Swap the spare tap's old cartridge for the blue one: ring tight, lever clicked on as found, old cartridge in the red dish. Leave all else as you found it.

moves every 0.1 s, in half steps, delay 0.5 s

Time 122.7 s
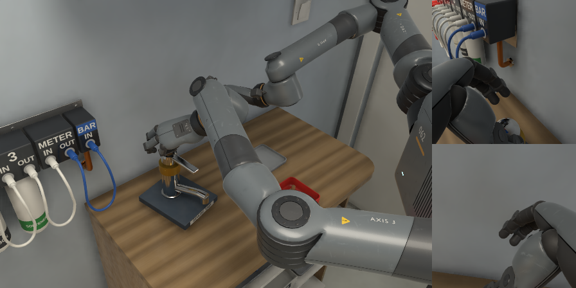C537 R503653483440579490452474584067t517505623i527588625m506588625r484588621e614585507 L471648445476582551591502540056t517489623i527417625m506417625r487460567e529611343

L500514500
hold
hold
L500500500
hold
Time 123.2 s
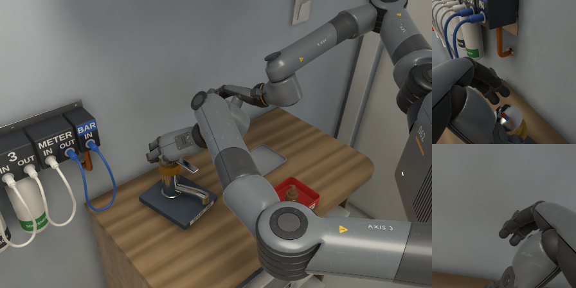C537 R503653483440579490452474584067t517505623i527588625m506588625r484588621e614585507 L472656444477581554592500539056t517489623i527417625m506417625r487460567e529615342

Lt500494500i500504499m500505500
hold
Lt500495500i500505500m500505500
Lt500496500i500505500m500505500
Lt500496500m500505500
Li500505500m500505500
Lt500501500i500504500m500505500
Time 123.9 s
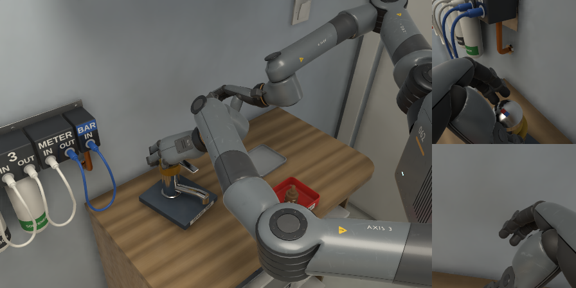C537 R503653483440579490452474584067t517505623i527588625m506588625r484588621e614585507 L472658444477581554592500539056t517489623i527418625m506417625r487460567e529616342

Li500504500m500505500
Lt501493500m500504499
Lt502473494i499511497m500511495r500500498
Lt504458485i498520494m500519492r500500497
Lt505454480i498523492m500522490r500500497
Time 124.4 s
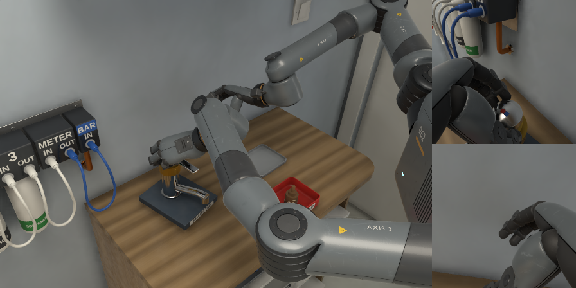C537 R503653483439579490452474584067t517505623i527588625m506588625r484588621e614585507 L472658445477581554592500539039t517482623i526426624m506427625r487460567e529616342

L501496498t506454480i498525492m500524490r500500497
L499490497r500500497
L499480497r500500497
L501470498496500501500r500500497
L501466498491500501500
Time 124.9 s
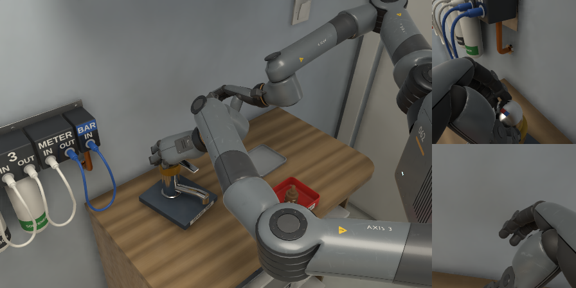C537 R503653483440579490452474584067t517505623i527588625m506588625r484588621e614585507 L472658445477581554592500539034t516480623i526429624m506430624r487460566e529616342

L502464494489498501500t508455480r500499497
L508470484491498501500
L511482468493500502500
L511492462r500499499e495504465
L509498467e497508467
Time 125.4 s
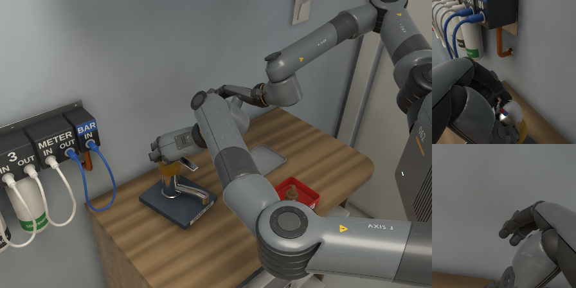C537 R503653483439579490452474584067t517505623i527588625m506588625r484588621e614585507 L472655444477582553592501539033t515478623i526429624m506430624r487460560e529614343

L507500481
L503500492
hold
hold
hold
